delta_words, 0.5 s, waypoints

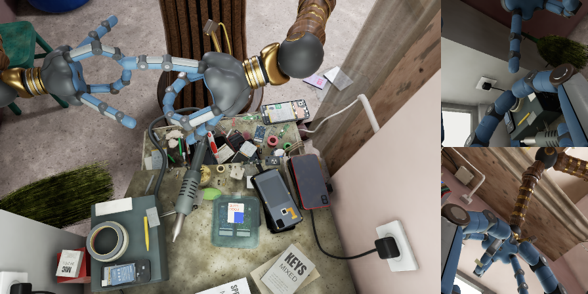R -217 571 453, 96 7 26, 8 -100 0, 22, tips 0 -21 163, 146 0 157, 0 21 163, -146 0 158. L -121 544 329, -93 33 -18, -11 23 97, 0, tips 0 9 162, 121 0 175, 0 -11 162, -121 0 174. Camera 1721, -1 92 40, 100 1 0

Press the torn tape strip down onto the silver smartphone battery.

R right 60 down 48 away 21 tipaway 19 cw 9 tipleft 29 close 1t500500500i500500500m500500500r500500500 L right 78 down 66 away 31 tipaway 21 tipright 28 close 1t500498499i500500500m500504498r500500500
